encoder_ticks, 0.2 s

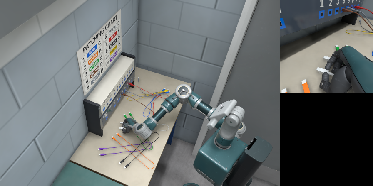R joints 95 4 -112 92 -139 82 -25, 611 130 -2, 45 34 -83, 71 -70 9, 0, tips 18 35 106, 19 57 109, 7 44 74, -10 40 66, -22 39 60. Torso joints 539. Base. Camera -102 791 1345, 46 -52 -72, -72 -69 4
3126,2091,773,3092,468,2983,1769,0,18,35,106,19,57,109,7,44,74,-10,40,66,-22,39,60,539,0,0,2048

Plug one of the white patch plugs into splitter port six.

3125,2089,773,3091,468,2983,1769,0,18,42,102,20,48,104,7,44,71,-10,40,63,-21,39,58,539,0,0,2048
